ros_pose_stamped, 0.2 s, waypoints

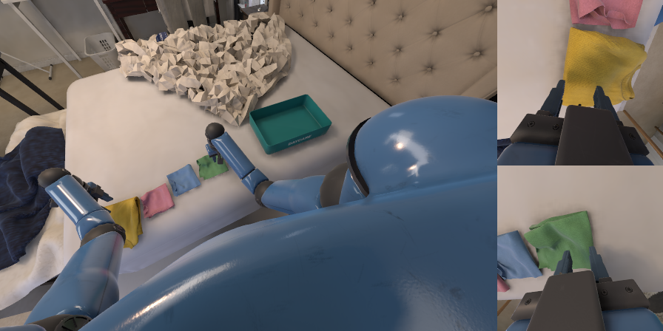R 557 -91 69, 10 6 -99, -2 -100 -7, 35. L 549 448 70, -19 -3 -98, -98 11 18, 57. Base. Camera 88 -29 809, 42 -22 -88, -45 -89 0
right_pose: {position: {x: 0.5570, y: -0.0910, z: 0.0686}, orientation: {x: -0.998, y: 0.014, z: -0.052, w: 0.033}}
right_gripper: {position: 0.0347}
left_pose: {position: {x: 0.5488, y: 0.4476, z: 0.0703}, orientation: {x: 0.665, y: -0.741, z: -0.051, w: 0.081}}
left_gripper: {position: 0.0568}
base: {forward: 0.0000, left: 0.0000, turn_left: 0.000}

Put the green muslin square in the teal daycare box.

right_pose: {position: {x: 0.5572, y: -0.1003, z: 0.0536}, orientation: {x: -0.998, y: 0.011, z: -0.045, w: 0.050}}
right_gripper: {position: 0.0377}
left_pose: {position: {x: 0.5474, y: 0.4484, z: 0.0622}, orientation: {x: 0.660, y: -0.742, z: -0.065, w: 0.095}}
